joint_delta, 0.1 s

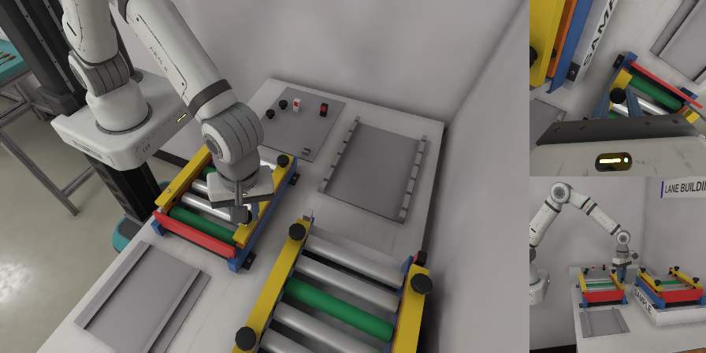R joints 15 31 98 0 51 -144, 588 -141 988, -1 0 -100, -77 -64 0, 28. Torso joints 522. Base. Camera 797 -386 1501, -34 53 -78, 86 51 -3

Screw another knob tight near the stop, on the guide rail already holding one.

R500502498500500500473 B500500500
